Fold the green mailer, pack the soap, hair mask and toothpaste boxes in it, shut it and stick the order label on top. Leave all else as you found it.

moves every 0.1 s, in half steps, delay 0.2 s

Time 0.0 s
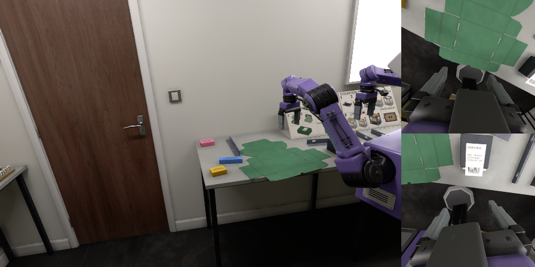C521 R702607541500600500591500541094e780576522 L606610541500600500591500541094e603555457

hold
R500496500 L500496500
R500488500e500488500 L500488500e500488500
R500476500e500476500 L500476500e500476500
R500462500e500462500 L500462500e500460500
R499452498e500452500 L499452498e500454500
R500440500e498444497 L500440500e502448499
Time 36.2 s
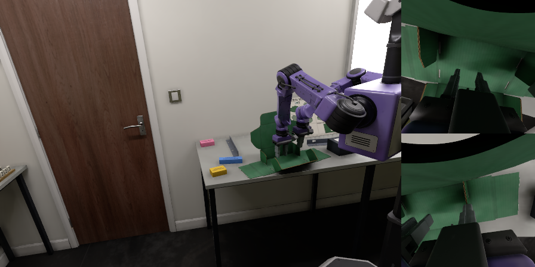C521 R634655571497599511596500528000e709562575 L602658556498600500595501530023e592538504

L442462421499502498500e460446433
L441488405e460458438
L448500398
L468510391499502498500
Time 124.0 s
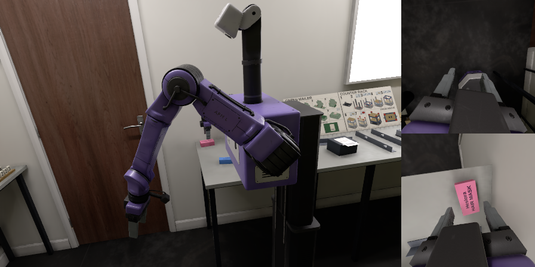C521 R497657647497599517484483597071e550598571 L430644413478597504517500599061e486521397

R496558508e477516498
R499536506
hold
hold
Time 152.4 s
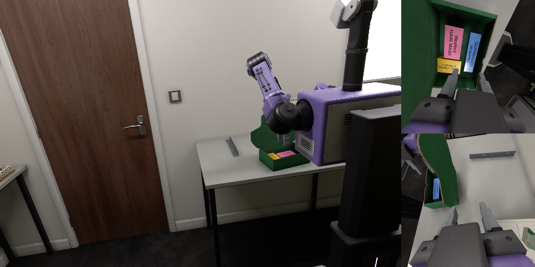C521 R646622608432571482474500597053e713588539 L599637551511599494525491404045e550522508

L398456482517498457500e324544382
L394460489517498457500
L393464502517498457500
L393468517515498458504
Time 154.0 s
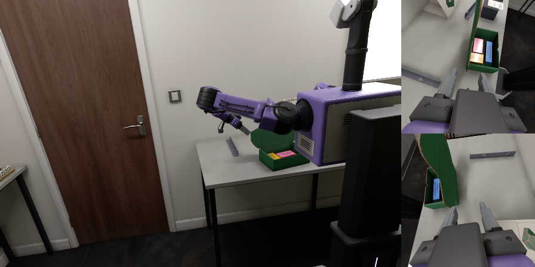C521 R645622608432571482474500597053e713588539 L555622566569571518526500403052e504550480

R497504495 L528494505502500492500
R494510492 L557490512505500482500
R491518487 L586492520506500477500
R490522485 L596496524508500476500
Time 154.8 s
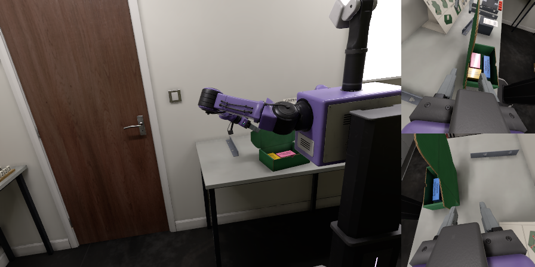C521 R643625605432571482474500597053e714590538 L572621571578559520525500403052e505553487

R489522483 L551514514
R491518487
R494510492 L506502501
R497504495
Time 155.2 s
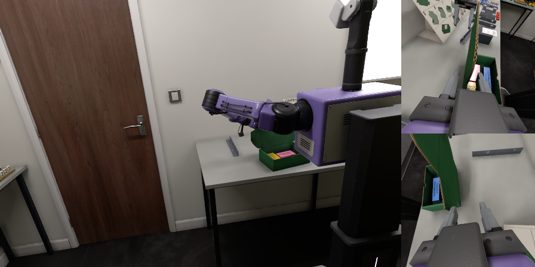C521 R641630602432571482474500597053e716593537 L587624575582553522526500403040e510556495

hold
L500500500500500500460
hold
hold
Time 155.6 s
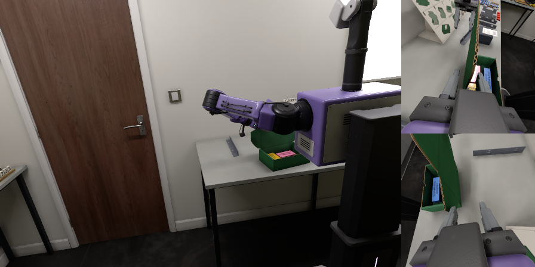C521 R640631601432571482474500597053e716593536 L587624574582553522526500403040e509556495

hold
hold
R503500491e508508494
R505500479e520512487
R506500467e533514480
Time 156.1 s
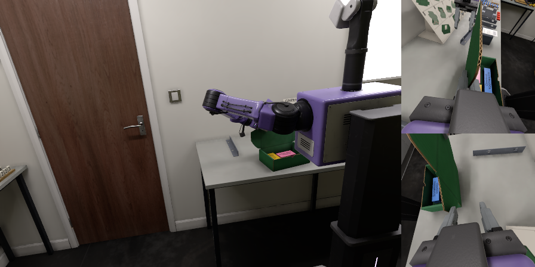C521 R640631601432571482474500597053e717594536 L587624575582553522526500403007e509556495

R505500458
R498500451
R490500446
R479500447
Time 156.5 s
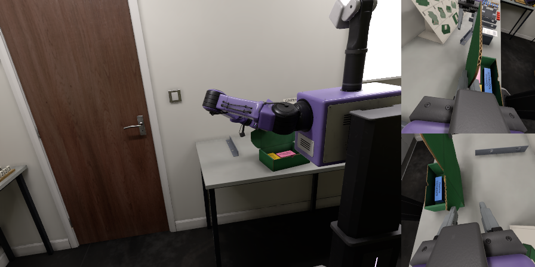C521 R642631595432571482474499597053e723596533 L587624574582553522525500403007e509556495

R468500452
R455500455e501510494
R447500461e490512499
R442500474e480512506
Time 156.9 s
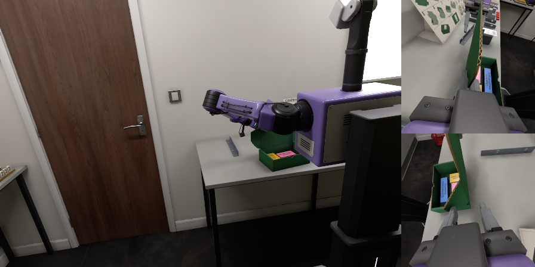C521 R639631588432571482474499597053e727596530 L587624574582553522525500403007e509556495

R442500486e472508512
R445500501e463506517
R449498510
R466498511
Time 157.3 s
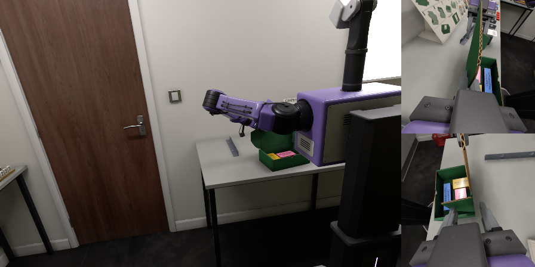C521 R628631582432571481473500596053e722598532 L587624574582553522526500403007e509556495

R483498507
hold
hold
hold
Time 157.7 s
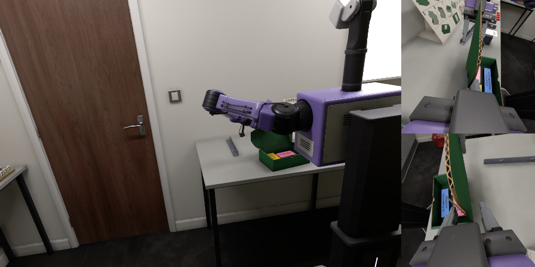C521 R623631584432571481473500596053e719598534 L586624575582553522526500403007e509556495

R500500500500502500460
R500500500500502500460
R500500500500500500460
R501500502500500500482
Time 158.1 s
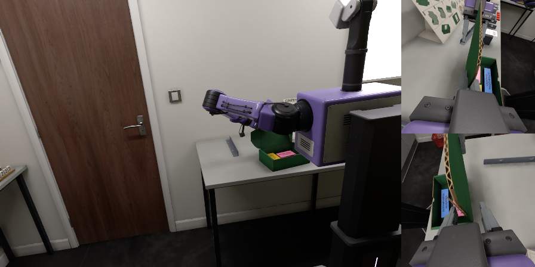C521 R623631584432571482474500596049e719598534 L587624575582553522526500403007e509556495

hold
hold
hold
hold
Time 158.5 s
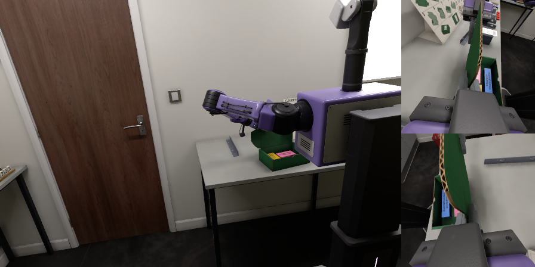C521 R623631584432571481473501596007e718598534 L587624575582553522525501403007e509556495

L500500500497498499540
L500500500497498499540
L500500500498500501530
R500500500 L500500500500500500500
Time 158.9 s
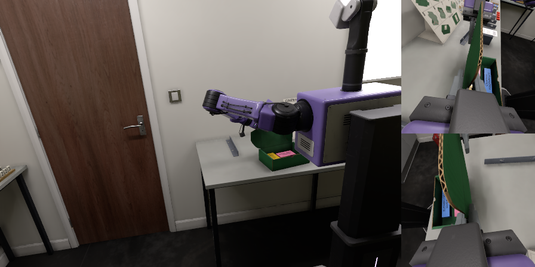C521 R623631584432571481473500596007e718598534 L587624575582553522526500403047e509556495

hold
hold
L476496492499500503500
L433494483498500508500
